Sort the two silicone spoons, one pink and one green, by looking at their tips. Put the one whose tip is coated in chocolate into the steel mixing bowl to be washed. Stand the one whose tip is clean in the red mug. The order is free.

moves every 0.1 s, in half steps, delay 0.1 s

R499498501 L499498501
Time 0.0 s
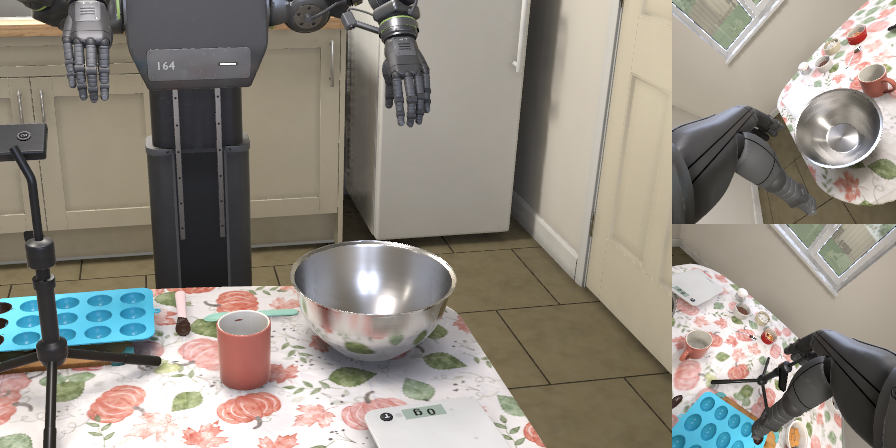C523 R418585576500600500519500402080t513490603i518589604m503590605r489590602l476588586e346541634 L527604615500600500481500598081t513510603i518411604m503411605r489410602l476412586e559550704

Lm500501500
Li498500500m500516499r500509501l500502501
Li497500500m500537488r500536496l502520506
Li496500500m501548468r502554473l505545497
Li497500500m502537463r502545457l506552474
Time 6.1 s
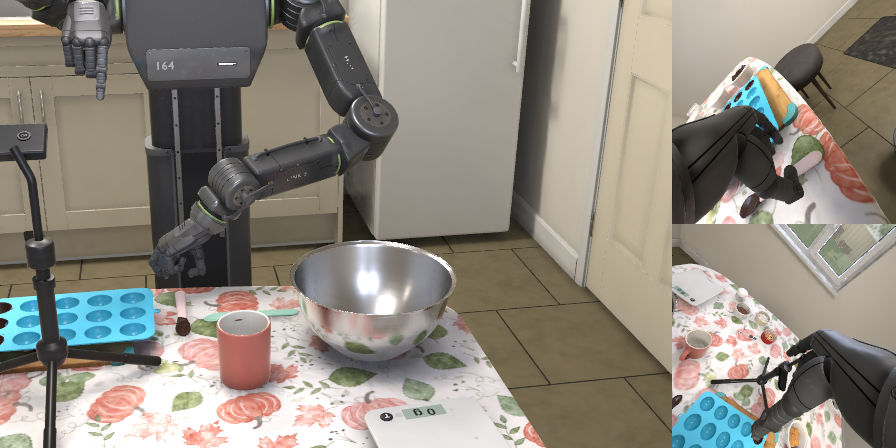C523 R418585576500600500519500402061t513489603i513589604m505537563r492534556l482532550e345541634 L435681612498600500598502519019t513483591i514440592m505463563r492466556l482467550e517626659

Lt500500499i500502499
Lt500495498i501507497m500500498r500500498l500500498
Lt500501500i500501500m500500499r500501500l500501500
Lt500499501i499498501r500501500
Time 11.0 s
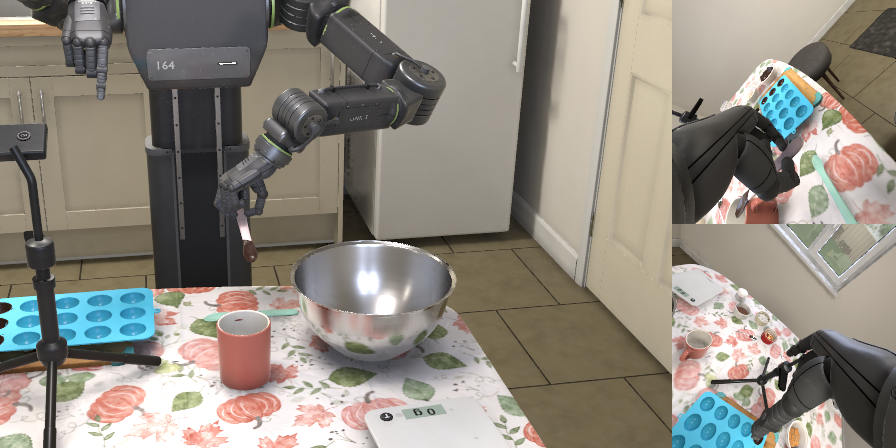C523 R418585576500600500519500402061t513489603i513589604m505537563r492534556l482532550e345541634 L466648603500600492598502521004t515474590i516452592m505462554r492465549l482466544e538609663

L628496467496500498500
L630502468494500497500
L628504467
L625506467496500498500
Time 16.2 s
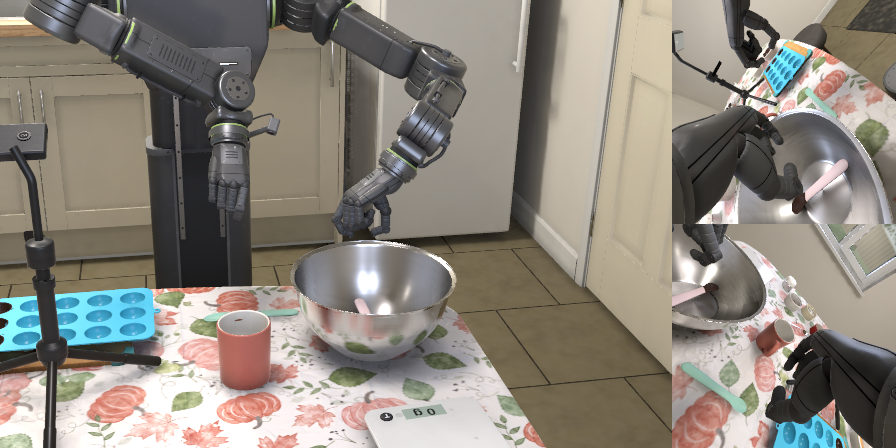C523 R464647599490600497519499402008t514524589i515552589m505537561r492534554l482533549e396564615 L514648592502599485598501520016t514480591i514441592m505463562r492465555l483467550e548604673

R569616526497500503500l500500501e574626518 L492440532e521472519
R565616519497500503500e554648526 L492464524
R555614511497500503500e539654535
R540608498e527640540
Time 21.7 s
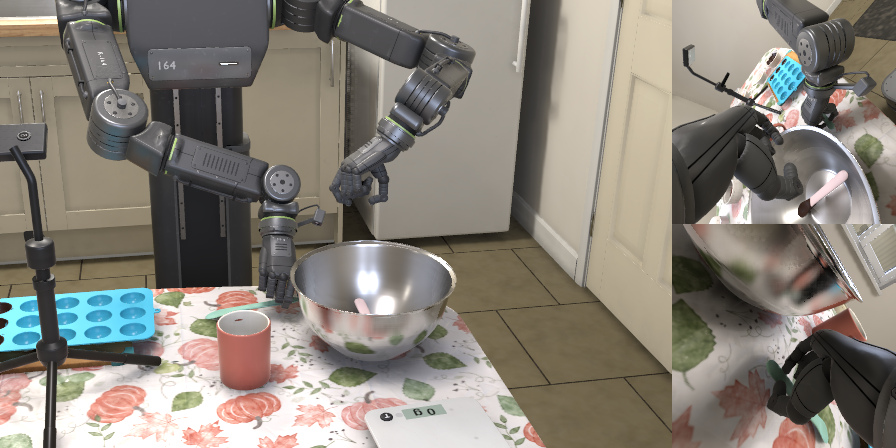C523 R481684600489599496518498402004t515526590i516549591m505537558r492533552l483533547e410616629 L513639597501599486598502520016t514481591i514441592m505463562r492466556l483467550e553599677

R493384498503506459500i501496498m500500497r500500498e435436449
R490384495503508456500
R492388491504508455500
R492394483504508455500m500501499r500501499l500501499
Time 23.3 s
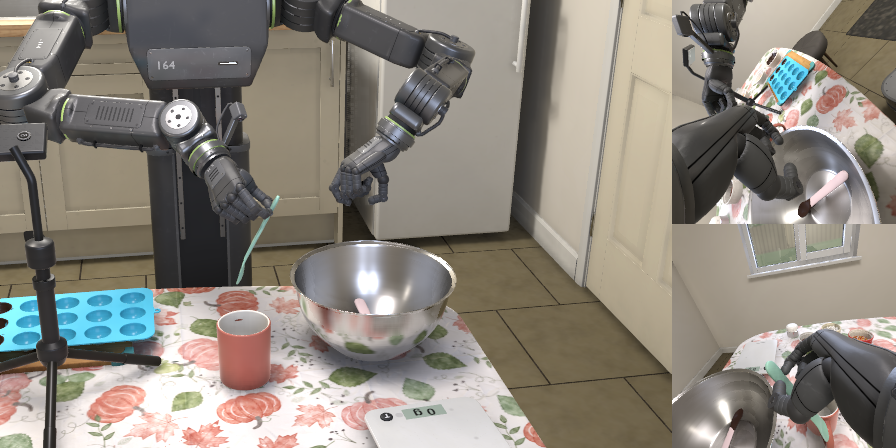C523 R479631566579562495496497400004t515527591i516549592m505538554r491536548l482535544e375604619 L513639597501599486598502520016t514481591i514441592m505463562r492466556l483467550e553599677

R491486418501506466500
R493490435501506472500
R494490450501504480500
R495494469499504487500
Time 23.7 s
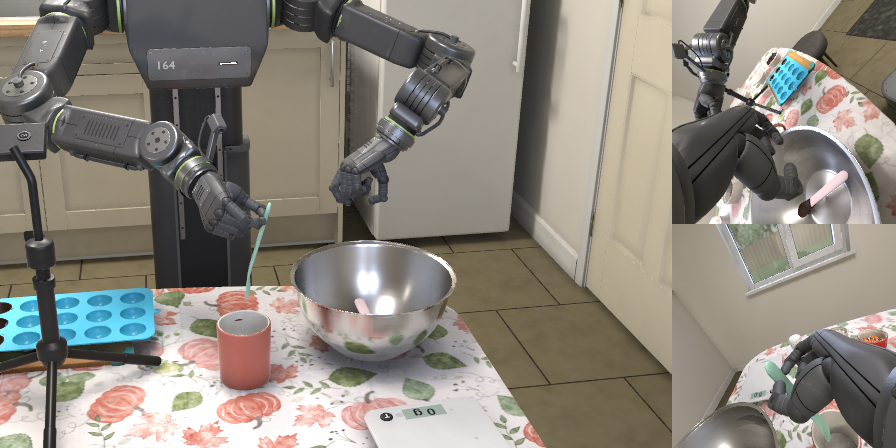C523 R478628552589545493492499400004t515527591i516549592m505538554r491536548l482535544e377606619 L513639597501599486598502520016t514481591i514441592m505463562r492466556l483467550e553599677

hold
hold
hold
hold
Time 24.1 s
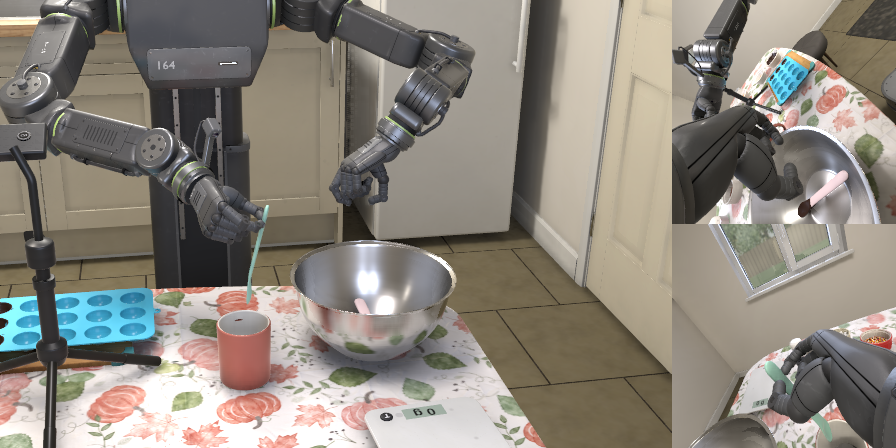C523 R478627549590542492491499400004t515527591i516548592m505538554r491536548l482535544e379606619 L513639597501599486598502520016t514481591i514441592m505463562r492466556l483467550e553599677

hold
hold
hold
R498498504
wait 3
R500522503
R501546501
R503574500
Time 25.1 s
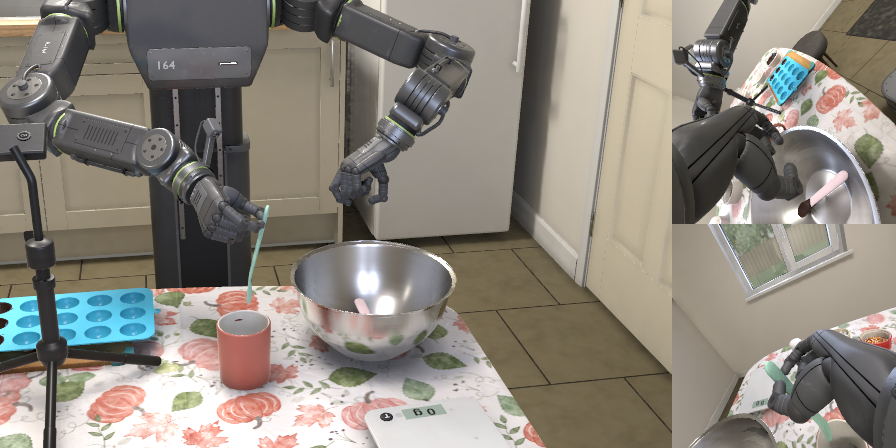C523 R478628549590542491491499400004t515527591i516548592m505538554r491536548l482535544e379607620 L513639597501599486598502520016t514481591i514441592m505463562r492466556l483467550e553599677

R506588500e538550522
R504594502e543554528
R504588502e546552531
R503576503e544540527
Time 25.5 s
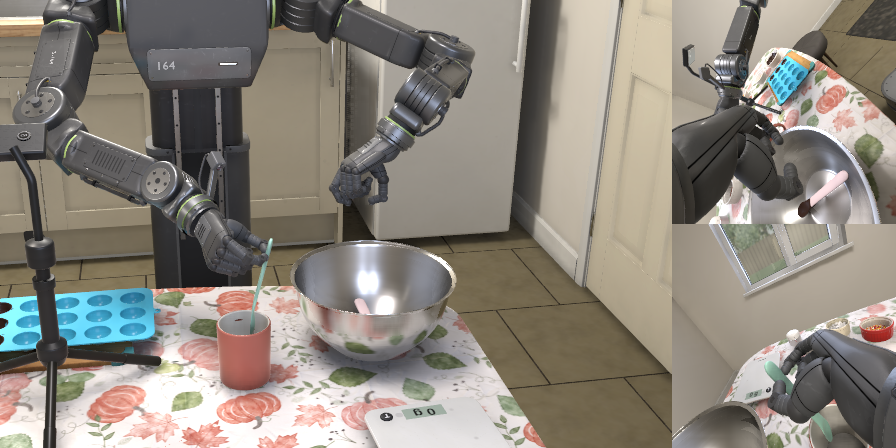C523 R479642549590542492491499400004t515527591i516548592m505538554r491536548l482535544e384615623 L513639597501599486598502520016t514481591i514441592m505463562r492466556l483467550e553599677

R503564503e539528521
R500548503500500500500e532516514
R500534503e525510509
R499518501e518504505
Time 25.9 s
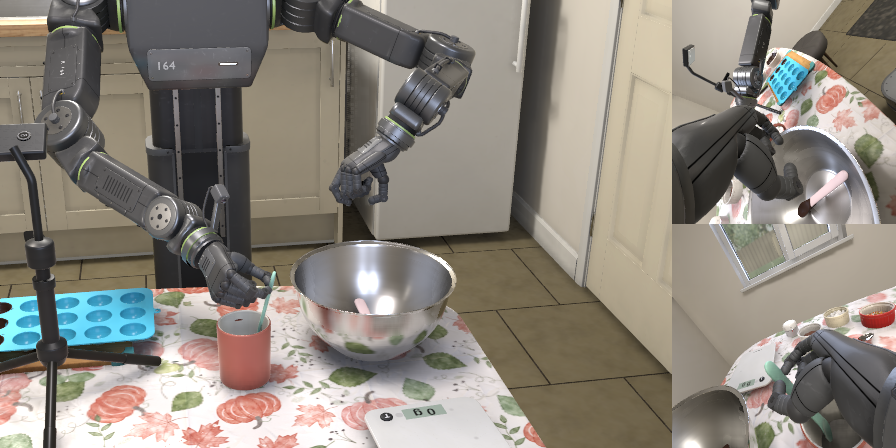C523 R480654549590542492491499400004t515527591i516548592m505538554r491536548l482535544e390620627 L513639597501599486598502520016t514481591i514441592m505463562r492466556l483467550e553599677

hold
hold
hold
hold
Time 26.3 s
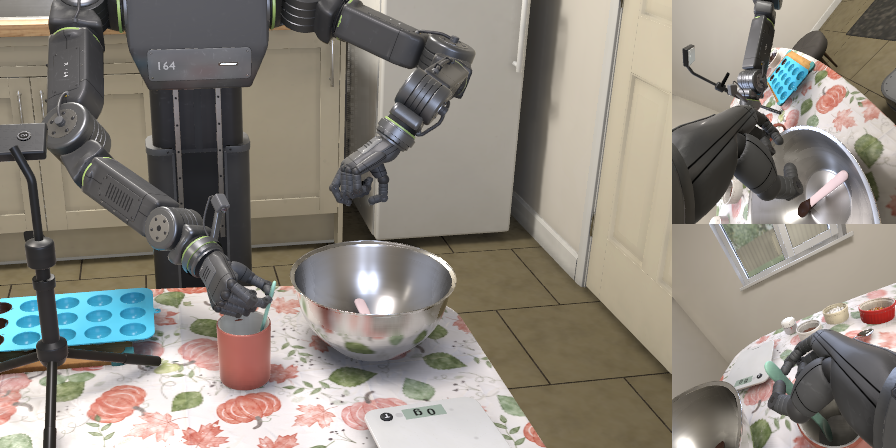C523 R480656548590542492491499400004t515527591i516548592m505538554r491536548l482535544e392621628 L513639597501599486598502520016t514481591i514441592m505463562r492466556l483467550e553599677

Rt500503499i500496498
Rt500501499i500499499
Rt500499500i500501500
Rt500499500i500502500
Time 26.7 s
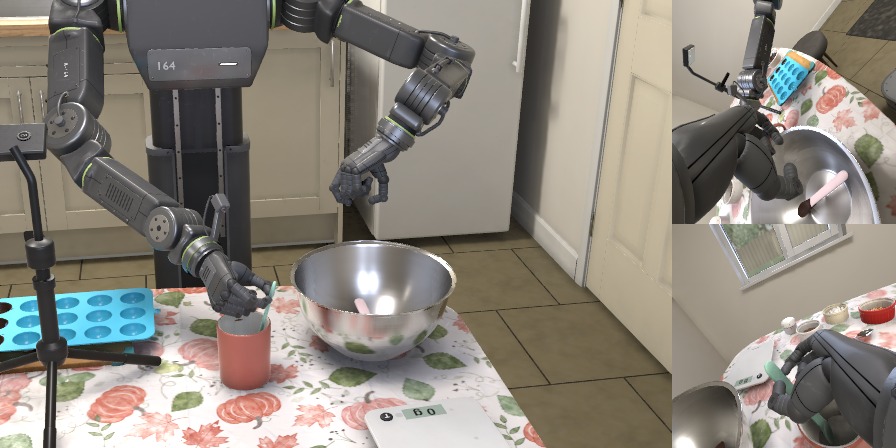C523 R480656548590542492491499400004t515526591i515549592m505538554r491536548l482535544e392621628 L513639597501599486598502520016t514481591i514441592m505463562r492466556l483467550e553599677

Rt500498500i500502500
Rt500497500i500503500
Rt500494501i500507500m500500501r500500501l500500501
Rt499493501i499509500m500499504r500498503l500498502
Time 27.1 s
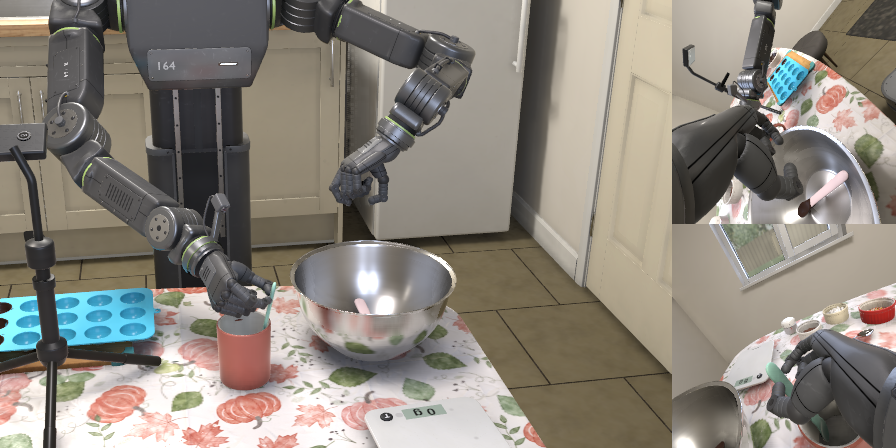C523 R480656548590542492491499400008t515524591i515552592m505538554r491536548l482535544e392621628 L513639597501599486598502520016t514481591i514441592m505463562r492466556l483467550e553599677

Rt499496500m500499506l500498503
Rt499499499i499503499m500499506r500498503l500499502
R496496504r501499503
R479484506m500500502r500500502l501500501
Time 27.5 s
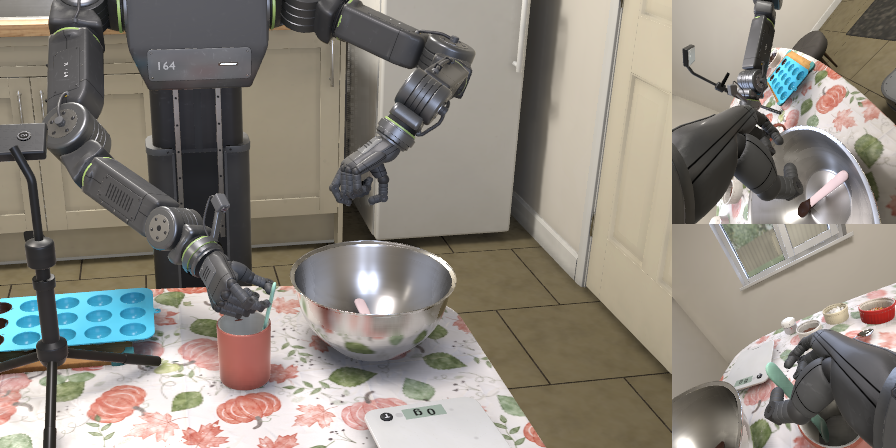C523 R480656548590542492491499400016t514519591i514559592m505537561r491533551l481533546e392621628 L513639597501599486598502520016t514481591i514441592m505463562r492466556l483467550e553599677

R460466507r500500502l501500501
R438438507r500500502e421502498
R426416509l500500501e408490496
R430404511l500500501e411480493
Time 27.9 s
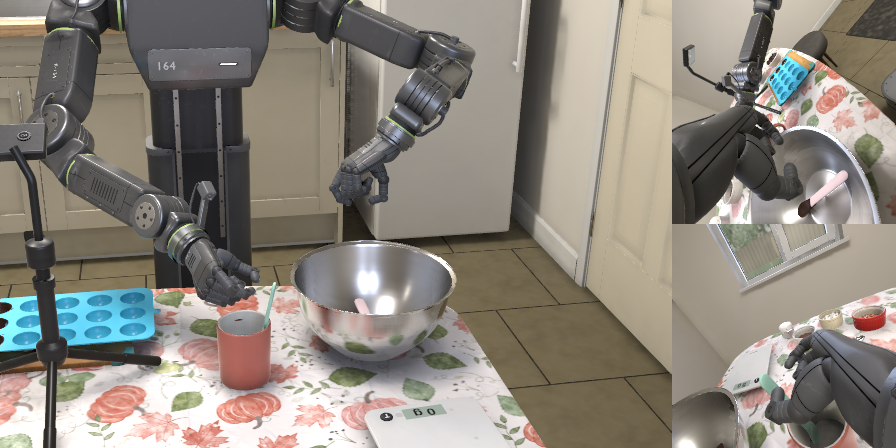C523 R474650549590542491491499400016t514519590i514559591m505537562r492533554l482533547e385622628 L513639597501599486598502520016t514481591i514441592m505463562r492466556l483467550e553599677

R440404510r500501501l500500501
R455414507l500500501
R466428505l500500501
R480454505l500500501
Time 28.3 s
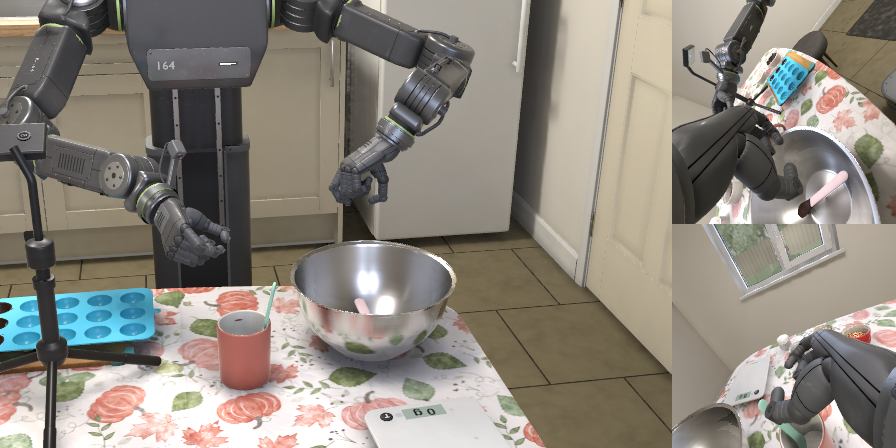C523 R464635550590542491491499400016t514519590i514559591m505537562r492534555l482533549e371619627 L513639597501599486598502520016t514481591i514441592m505463562r492466556l483467550e553599677

Rl500500501
hold
hold
hold
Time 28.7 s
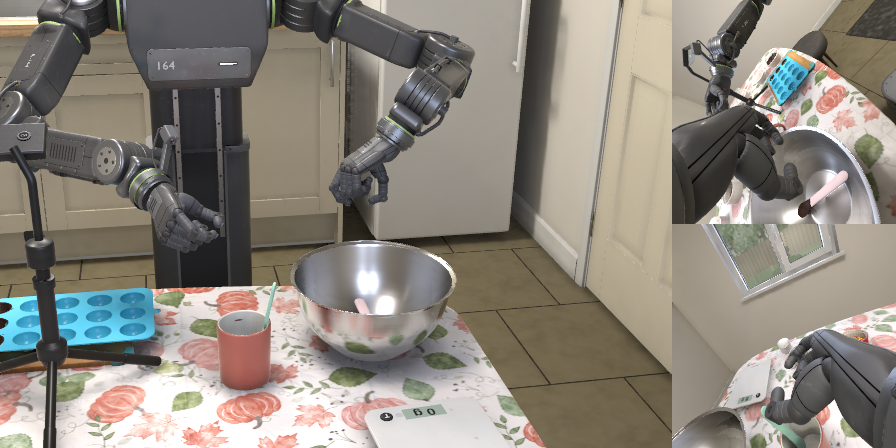C523 R462631550590542492491500400016t514519590i514559591m505537562r492534555l482533550e367616626 L513639597501599486598502520016t514481591i514441592m505463562r492466556l483467550e553599677

hold
hold
hold
hold
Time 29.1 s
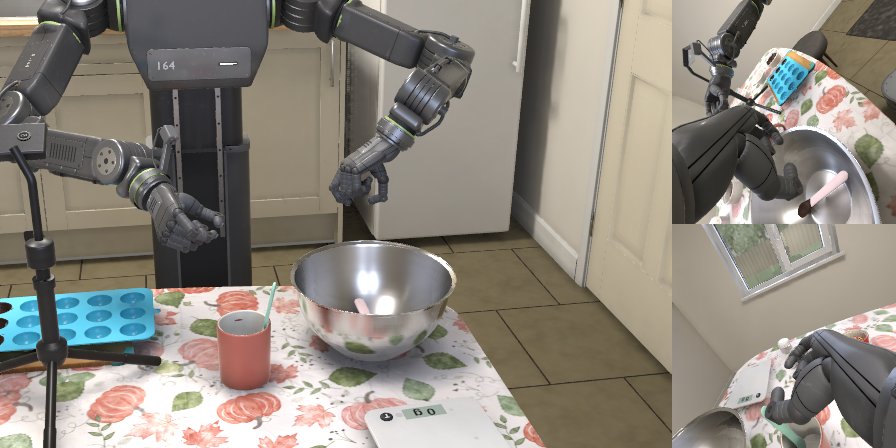C523 R462631550590542492491499400016t514519590i514559591m505537562r492534555l482533550e367616626 L513639597501599486598502520016t514481591i514441592m505463562r492466556l483467550e553599677

hold
hold
hold
hold
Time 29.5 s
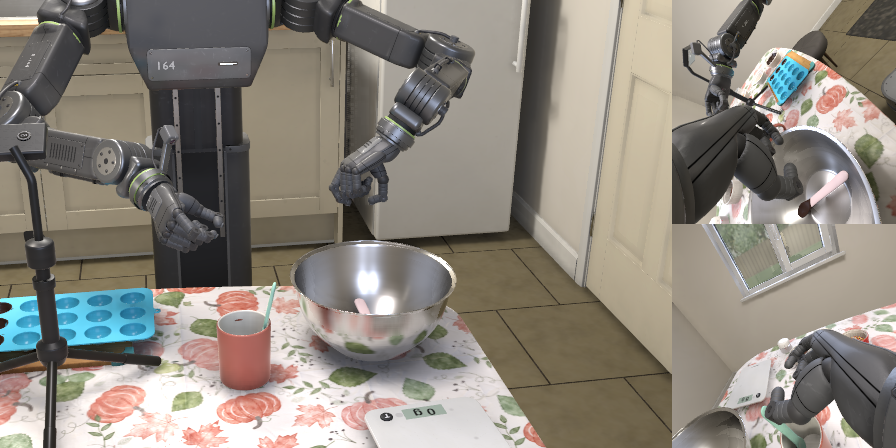C523 R462631550590542492491499400016t514519590i514559591m505537562r492534555l482533550e367616626 L513639597501599486598502520016t514481591i514441592m505463562r492466556l483467550e553599677

done
